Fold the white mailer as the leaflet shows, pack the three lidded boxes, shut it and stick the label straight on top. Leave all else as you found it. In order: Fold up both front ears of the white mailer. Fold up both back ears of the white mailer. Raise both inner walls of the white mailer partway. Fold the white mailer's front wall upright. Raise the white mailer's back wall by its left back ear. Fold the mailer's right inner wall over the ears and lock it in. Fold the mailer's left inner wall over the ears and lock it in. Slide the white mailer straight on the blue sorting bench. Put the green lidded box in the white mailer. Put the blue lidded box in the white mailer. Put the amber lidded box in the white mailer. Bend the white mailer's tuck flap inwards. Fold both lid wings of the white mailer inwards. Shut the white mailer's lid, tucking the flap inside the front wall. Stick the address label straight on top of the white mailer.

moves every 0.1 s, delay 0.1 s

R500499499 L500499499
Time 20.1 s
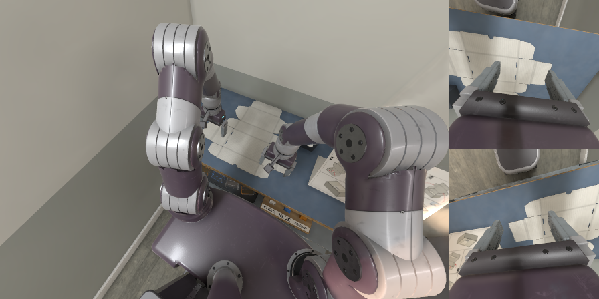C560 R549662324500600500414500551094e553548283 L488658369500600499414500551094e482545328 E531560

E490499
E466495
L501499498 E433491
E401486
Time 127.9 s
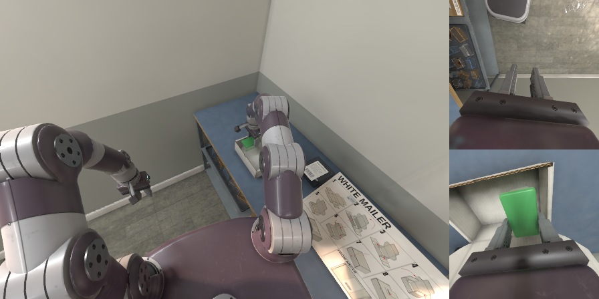C553 R539689406511599505454500589055e535585350 L420667319502600495405500470029e432551286 E482553

R500517499
R500509499
R500504499
R500501499
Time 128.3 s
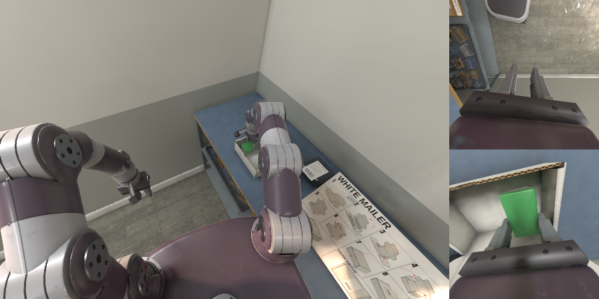C553 R539696407511599506454500589055e535591352 L420667319502600495405500470029e432551286 E482553

R500500499500501500510
R500498498
hold
hold
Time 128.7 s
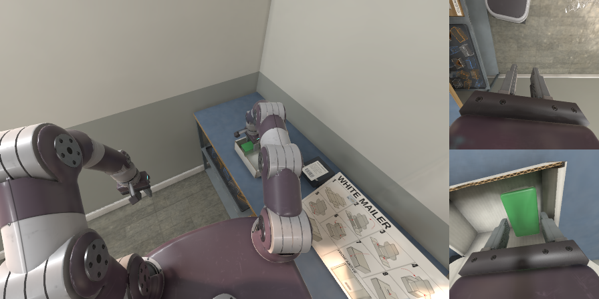C553 R539696406511599506454500589065e535592352 L420667319502600495405500470029e432551286 E482553

hold
R500476499
R500454497
R504450487
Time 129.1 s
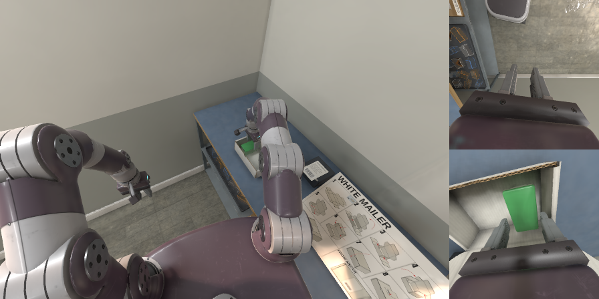C553 R539690406511599506454499589065e535589351 L420667318502600495405500470029e432551286 E482553

R508455475
R512462465e506455478 Le500501500
R515470459
R516473456
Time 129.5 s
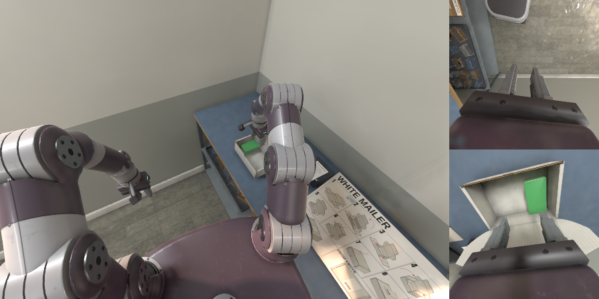C553 R543673395511599507454499589065e537570343 L420668319502600495405500470029e432552286 E482553

R516473455
R516472455
R516472454
R517473454498502499500
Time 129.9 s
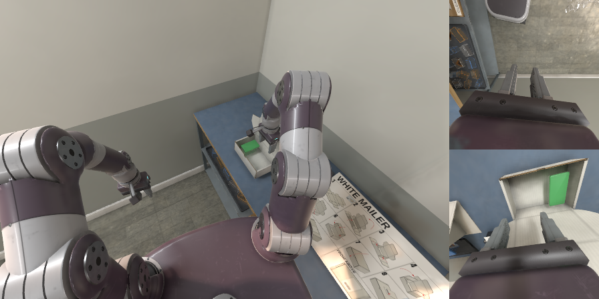C553 R550661377510599507454499589065e540554329 L420668319502600495405500470029e432552286 E482553

R520475458498504499500
R532481466499509500500
R543489476499513501500
R550496485499515500500
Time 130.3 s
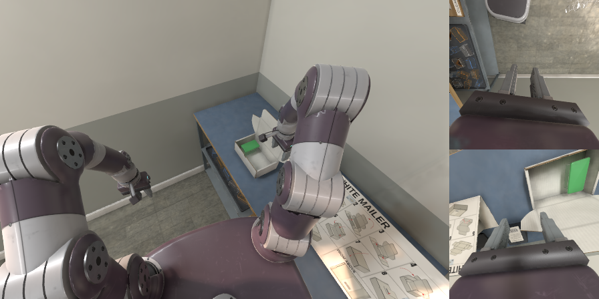C553 R562652362511599506463499593065e544544314 L420668319502600495405500470029e432552287 E482553

R554499491499516500500
R554500493499516500500
R554499493500516499500
R553499492500515499500
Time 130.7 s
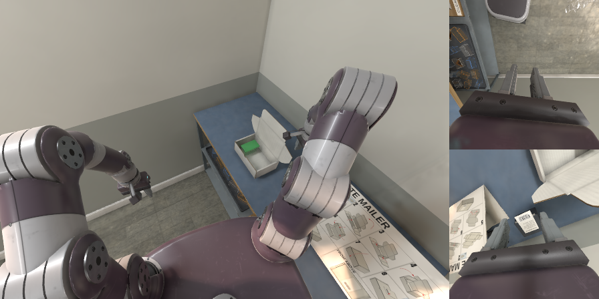C553 R584652358510599502485500599065e554545313 L420668319502600495405500470029e432552286 E482553

R554499492500515499500
R554500493500515499500
R553500493500515499503
R553500493500515499500
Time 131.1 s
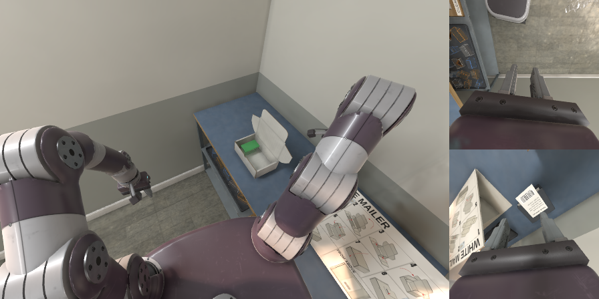C553 R607653355510600499508500600066e566550314 L420668319502600495405500470029e432552286 E482553

R553501490500516499500
R549505483500516499500
R542510475500515499503
R534515466500515499500
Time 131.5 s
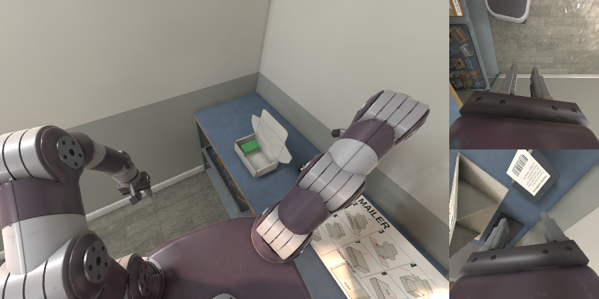C553 R629655350509600497530500595070e578557314 L420668319502600495405500470029e431552286 E482553

R526520459501515499500
R523522455501515499500
R522522456500515499503
R522523455499516500500
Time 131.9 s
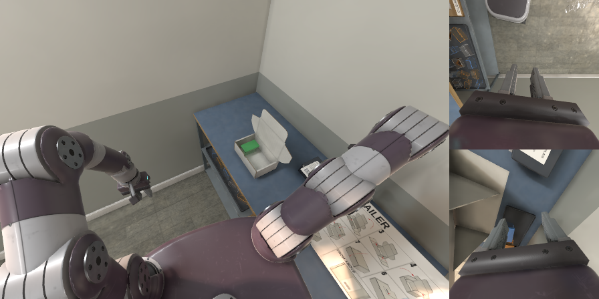C553 R641664333508600496551500586073e588562309 L420668319502600495405500470029e431552287 E482553

R522523456500515500500
R522523456500515500500
R521523456500515499500
R521523455500515499500
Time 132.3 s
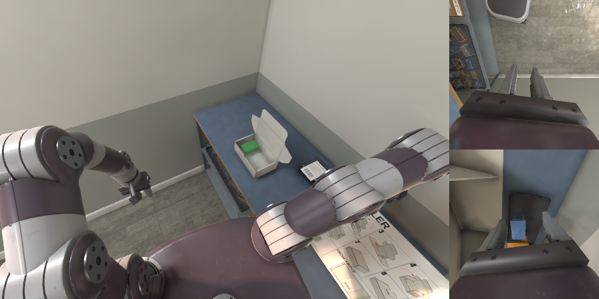C553 R650674315506600494569500572074e597569301 L420668319502600495405500470029e431552287 E482553

R521523456499515500500
R521523457499510500500
R520521459
R512512474
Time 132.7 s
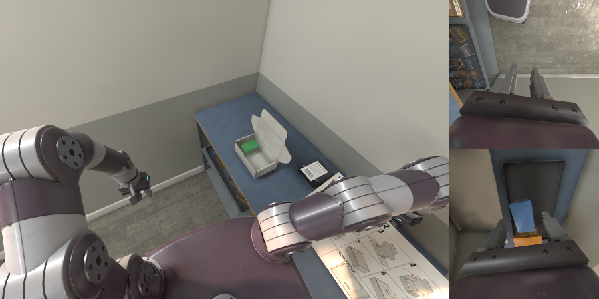C553 R660684297504600493580501560074e605580292 L420668319502600495405500470029e431552287 E482553

R504503491
hold
R499499500500500499500
hold
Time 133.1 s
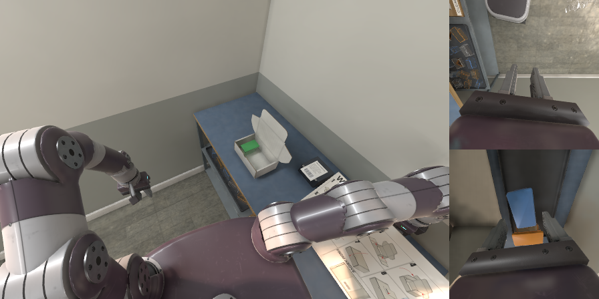C553 R662686292505600492580501560074e607583288 L420668319502600495405500470029e431552287 E482553

hold
R499512499
R499524499
R499525500500501499500
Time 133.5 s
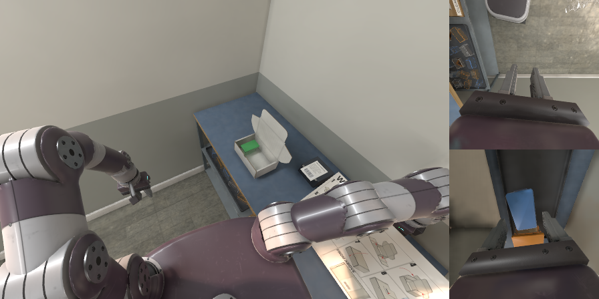C553 R662690292505600493580501560074e608585288 L420668319502600495405500470029e431552287 E482553

R499520500500501499496
R499512500
R499505499
hold
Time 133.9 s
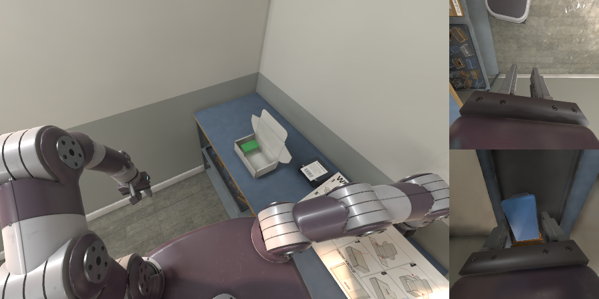C553 R662698292505600492581500559070e610591288 L420668319502600495405500470029e431552287 E482553

hold
R499499500501500500476
hold
hold
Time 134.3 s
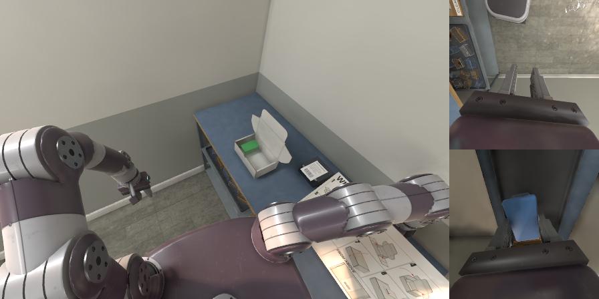C553 R662698292505600493581500559055e610592288 L420668319502600495405500470029e431552287 E482553

hold
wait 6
R497479503
R493460508
R486459520
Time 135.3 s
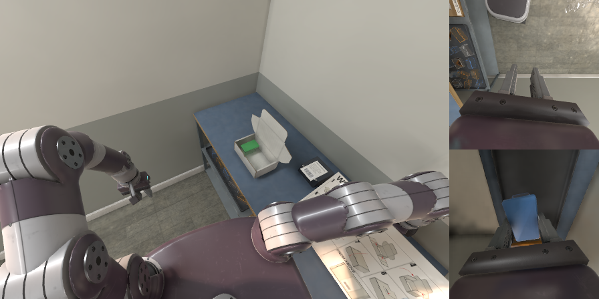C553 R661692293506600493581499559055e609589288 L420668319502600495405500470029e431552287 E482553

R478470531500499501500
R475477537499496501500
R474480540500493501500
R473482540500488501500
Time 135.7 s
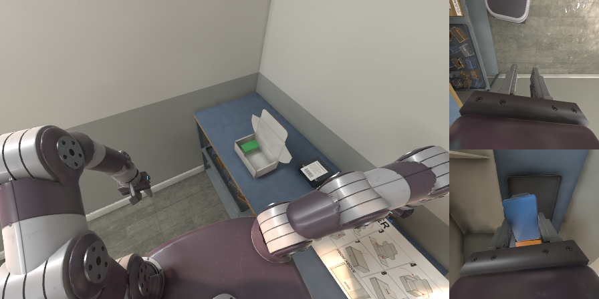C553 R651679309506600493577500563055e600573297 L420668319502600495405500470029e431552287 E482553

R473481539500484500500
R473480539501482500500
R473481539501481501500
R473481539500481501500
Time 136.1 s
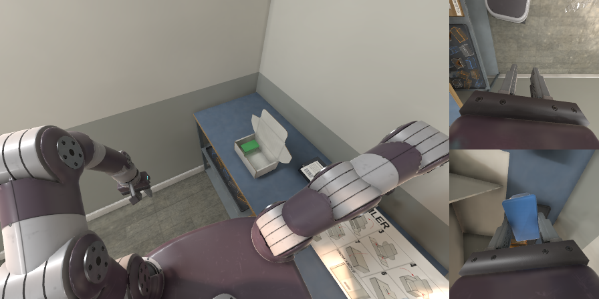C553 R641673324508600495561499579055e593567304 L420668319502600495405500470029e431552287 E482553

R473481539500482501500
R473481540500482501500
R473482538500481500500
R470482535501481500500
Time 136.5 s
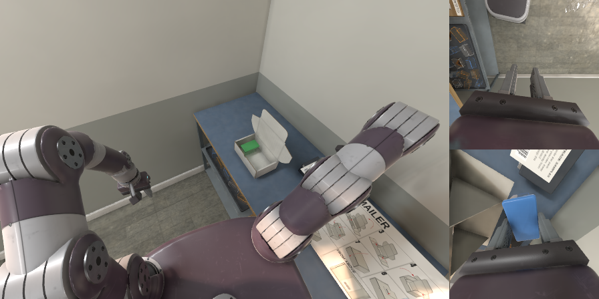C553 R630665341509600496537500593055e584562311 L420668319502600495405500470029e431552286 E482553

R465484530501482501500
R458489518500482501500
R452495505500481501500
R450498497500481501500
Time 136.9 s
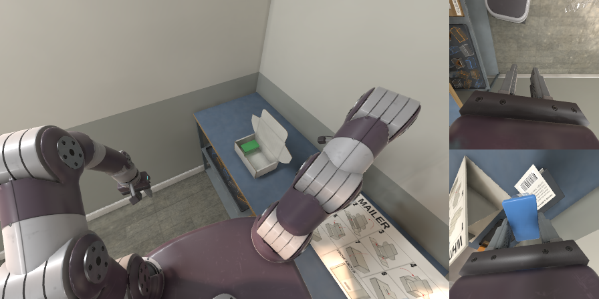C553 R614660352510600499510500599055e574556315 L420668319502600495405500470029e431552286 E482553

R449499494500482501500
R449500493500482501500
R448500493500481501500
R448500493500481501500
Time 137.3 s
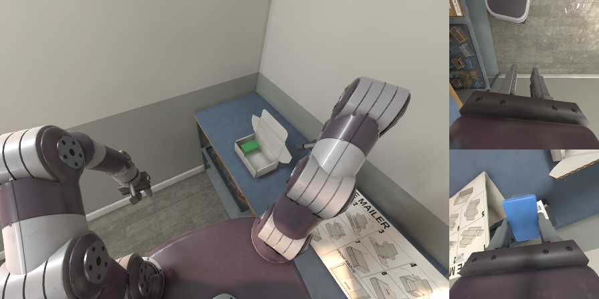C553 R592660350509600501482500598055e563550313 L420668319502600495405500470029e432552287 E482553

R449500493500482501500
R449500493500483501500
R450501495500486501500
R454504505500492501500
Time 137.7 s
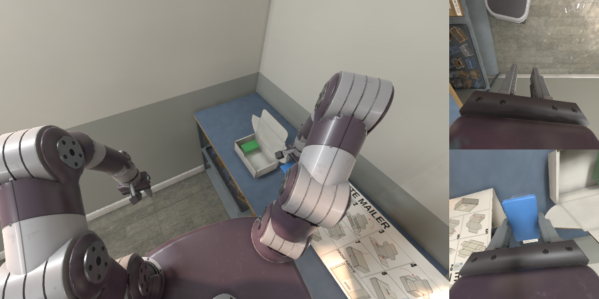C553 R571661347509600504458501591055e552545311 L420668319502600495405500470029e432552287 E482553

R460508518
R471512532
R481514542
R486515546
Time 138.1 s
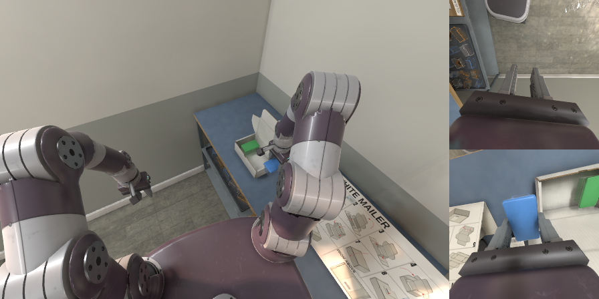C553 R556665357509600503454501589055e544548317 L420668319502600495405500470029e432552287 E482553

R487515546
R487515545
R488513542
R493508526
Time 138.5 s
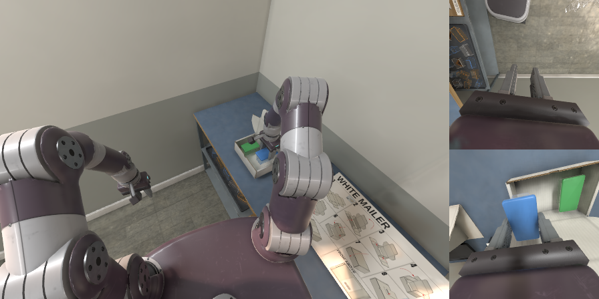C553 R550672377508600503454501589055e542558331 L420668319502600495405500470029e432552286 E482553

R497502509
hold
R500498498
hold
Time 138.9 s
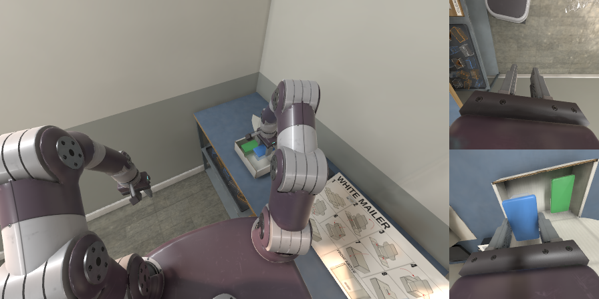C553 R549674381508600504454500589055e541562335 L420668319502600495405500470029e432552286 E482553

hold
hold
R501499499
hold
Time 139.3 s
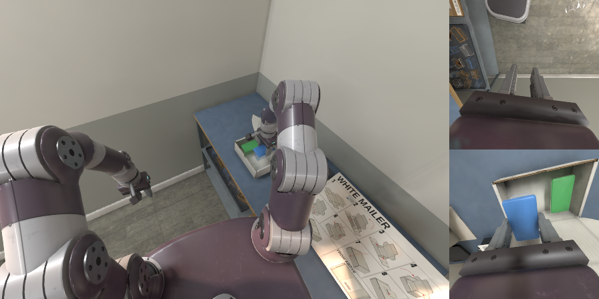C553 R549674381508600504454500589055e541562335 L420668319502600495405500470029e432552286 E482553

hold
hold
hold
R500520498
R500542498
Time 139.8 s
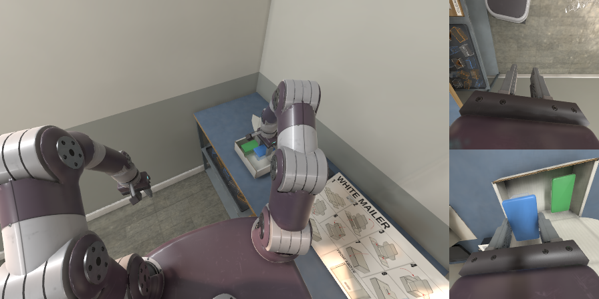C553 R549675382508600504454500589055e541565337 L420668319502600495405500470029e432552286 E482553

R500546499
R500539499
R500528498
R500517499
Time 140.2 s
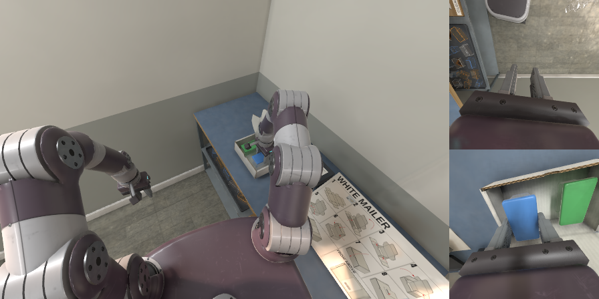C553 R549692381508600503454501589055e542575342 L420668319502600495405500470029e432552286 E482553

R500509499
R499504499
hold
R500499499500500500510
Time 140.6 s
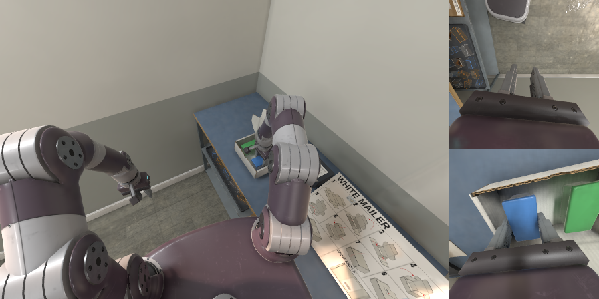C553 R549697381508600504454500589055e542579344 L420668319502600495405500470029e432552286 E482553

hold
hold
hold
hold
hold
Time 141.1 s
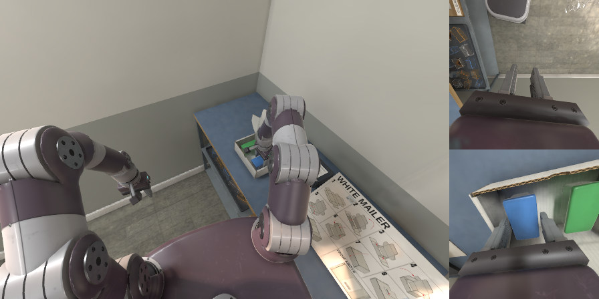C553 R549697381508600504454500589065e542579344 L420668319502600495405500470029e432552286 E482553

R499484499
R499472500500500501500
R495475509500500503500
R491486520498500504460
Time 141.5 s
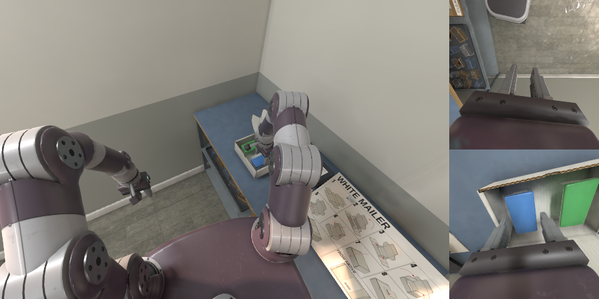C553 R549690382507600504454500589065e542575342 L420668319502600495405500470029e432552286 E482553

R487499527498500503460
R487508527500500501460
R491517517500500500481
R496521506501500500493
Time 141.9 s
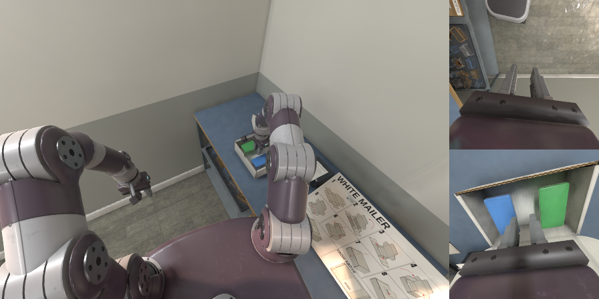C553 R544691392504600502454500589025e540579346 L420668319502600495405500470029e432552286 E482553

R499518500
R500511499501500500513
hold
R500501499500500500507
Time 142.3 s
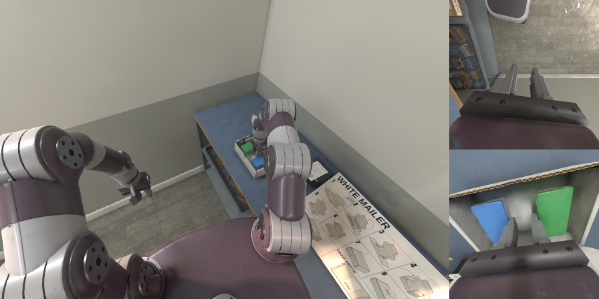C553 R543698393504600502454500589030e539586349 L420668319502600495405500470029e432552286 E482553

R500499499
R500499499500500500507
hold
R500499499501500500507
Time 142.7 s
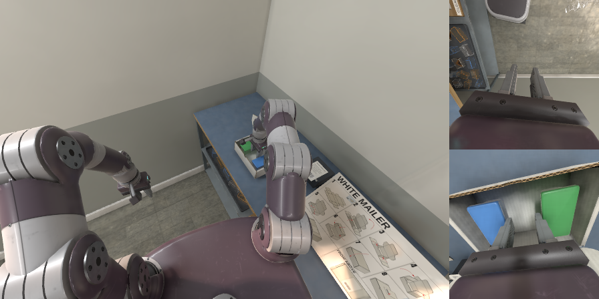C553 R543699393504600502454500589044e540586349 L420668319502600495405500470029e432552286 E482553

hold
R500498498500500500506
hold
R500499499500500500506
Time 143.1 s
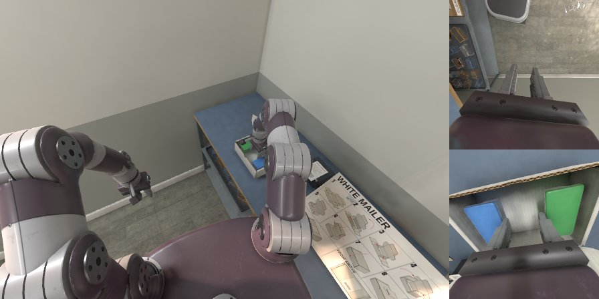C553 R543698393504600502454500589057e540586349 L420668319502600495405500470029e432552286 E482553

hold
hold
hold
R500499499500500500490
R500498499
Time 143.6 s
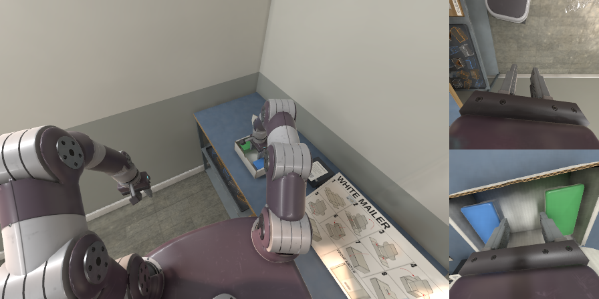C553 R543698393504600502454500589063e540586349 L420668319502600495405500470029e432552286 E482553

R500497499
hold
hold
hold
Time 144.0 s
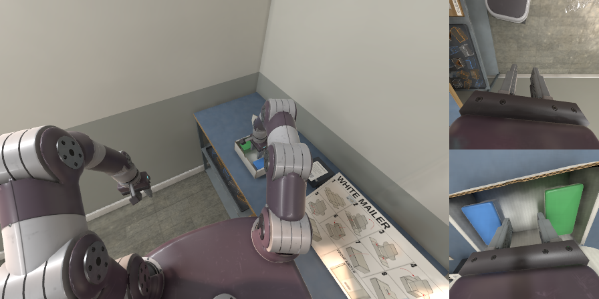C553 R543698393504600502454500589053e540586349 L420668319502600495405500470029e432552286 E482553

hold
R500476499
R500453497
R502445490
R506448482
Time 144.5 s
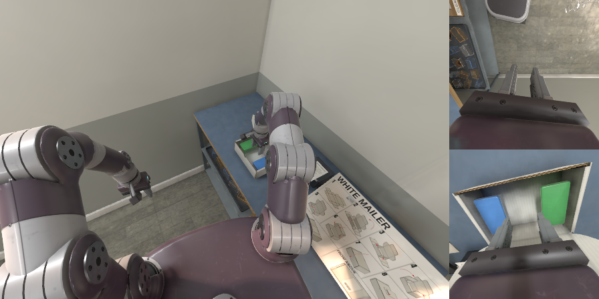C553 R544685392504600503454499589053e540578345 L420668318502600495405500470029e432552286 E482553

R510454473
R512458467
R513460465
R513459464
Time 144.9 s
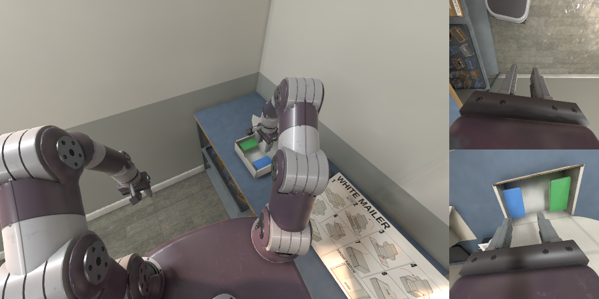C553 R548666381504600503454499589053e541560333 L420668319502600495405500470029e432552286 E482553

R513459463
R515462463499499499500
R526472468
R538484473
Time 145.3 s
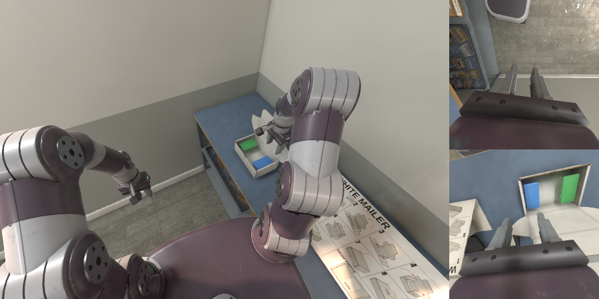C553 R555650367504600504453499588053e543546316 L420668319502600495405500470029e432552286 E482553

R547497481499500499500
R552507487500499498500
R553511489
R553511489
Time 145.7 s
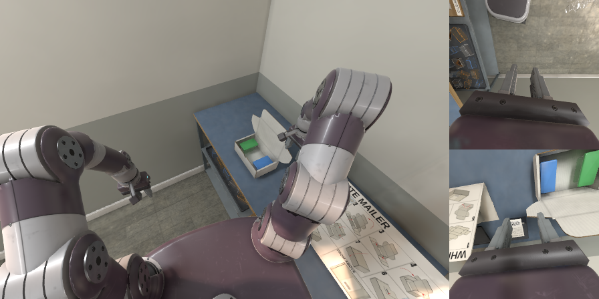C553 R575650360505600504452499588053e550544311 L420668319502600495405500470029e432552286 E482553

R553511489500500498500
R553511489
R553510489501500498500
R553510489501499497500
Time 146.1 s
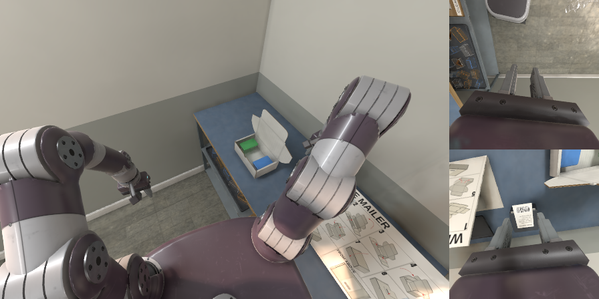C553 R598655356505600504452499588053e562549313 L420668319502600495405500470029e432552286 E482553

R553510489
R553511489500500498504
R553511489501500498500
R553511489501499497503
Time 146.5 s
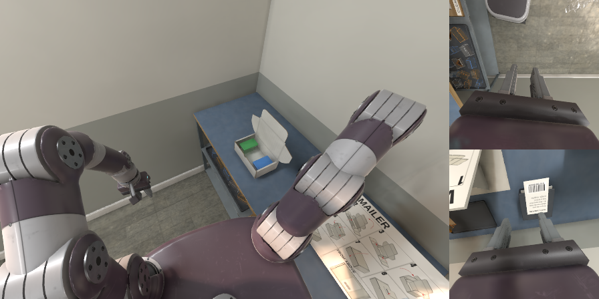C553 R621660352506600505451499587057e576556313 L420668319502600495405500470029e431552286 E482553

R552510489
R553510489500500498503
R552510489501500498500
R552511487501499497503
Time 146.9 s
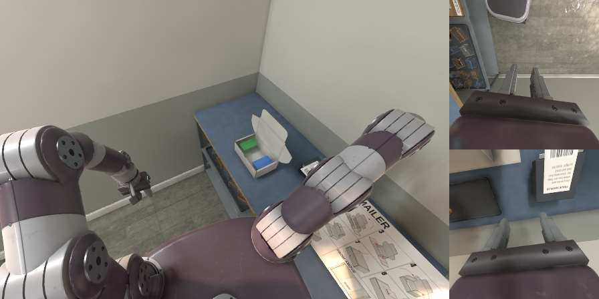C553 R643665348508600505450499587063e589567313 L420668319502600495405500470029e431552286 E482553

R546511479
R538512469
R527511457501500498500
R518511450501500498505
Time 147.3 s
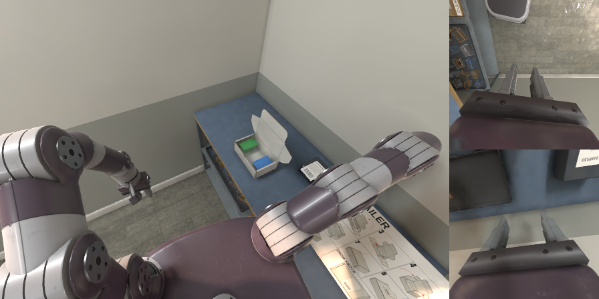C553 R662671337509599506449499586066e600580308 L420668319502600495405500470029e431552286 E482553

R513510448501499498500
R512511447
R512511446500500498500
R512512447500500498500
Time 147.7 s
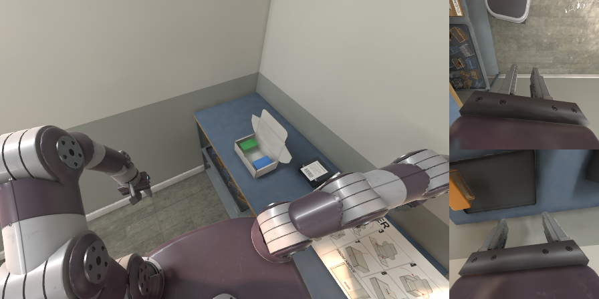C553 R668676316511599508449499586071e605581297 L420668319502600495405500470029e431552287 E482553

R512511447
R512511448500500499503
R512511448
R512511448
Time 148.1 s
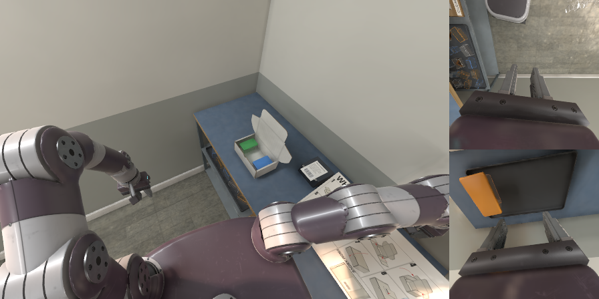C553 R674681293512599509448499586074e608585284 L420668319502600495405500470029e431552287 E482553

R512510449
R511510452
R506506471
R501501490
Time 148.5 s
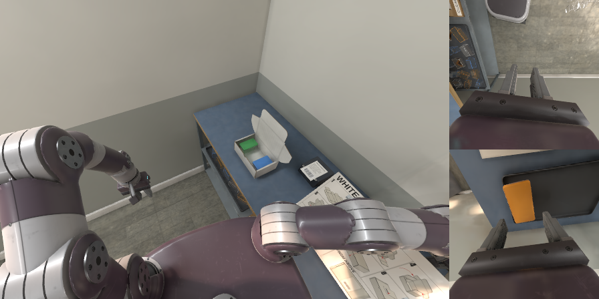C553 R679686272512599509448499586074e611593272 L420668319502600495405500470029e431552287 E482553

R499499499499500499500
hold
hold
hold
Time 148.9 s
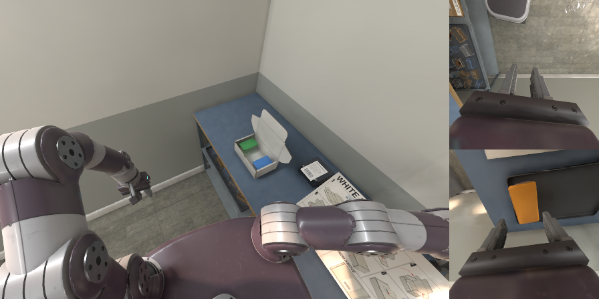C553 R679686271513599508448500585074e612594270 L420668319502600495405500470029e431552287 E482553

hold
hold
R498498501
hold
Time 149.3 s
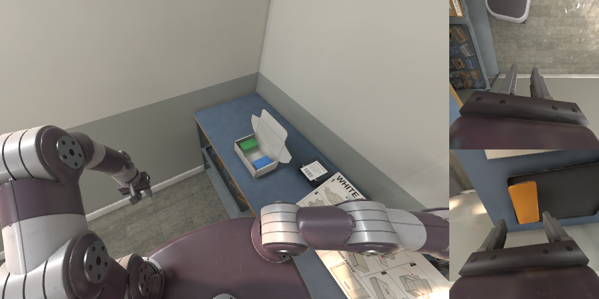C553 R679686271513599508448500586074e611594271 L420668319502600495405500470029e431552287 E482553

hold
hold
R499513503500499500500
R498526506
R498527505
